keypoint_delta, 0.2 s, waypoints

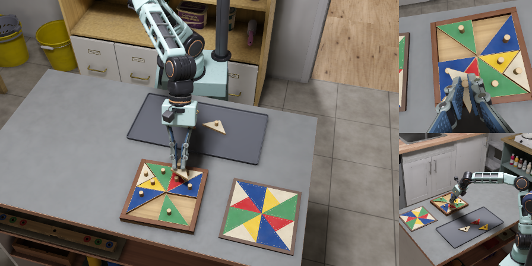R -69 981 747, -4 89 -46, -100 0 9, 11. Camera 1074, -1 75 66, 100 1 0

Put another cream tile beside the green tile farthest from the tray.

R520504449469500498491500503
